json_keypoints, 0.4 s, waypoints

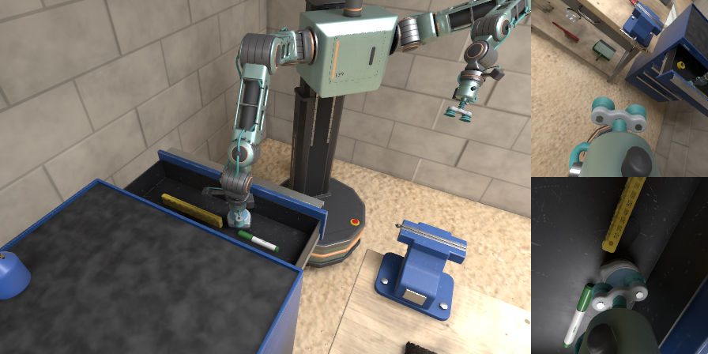R 484 -542 39, -22 2 -98, -97 9 22, 40. L 524 131 300, 44 -46 -77, -49 -84 23, 40. Camera 1188 -669 824, -72 22 -66, 29 96 0
{"right": {"points": [509.8, -544.8, 155.9, 513.1, -545.3, 32.2, 454.8, -539.6, 45.2]}, "left": {"points": [471.2, 186.5, 392.2, 509.7, 105.6, 306.9, 538.9, 156.2, 293.2]}}

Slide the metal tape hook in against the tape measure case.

{"right": {"points": [472.9, -528.7, 303.4, 507.6, -545.2, 185.8, 447.9, -539.5, 182.7]}, "left": {"points": [470.9, 186.6, 392.5, 509.5, 105.8, 307.2, 538.6, 156.4, 293.5]}}
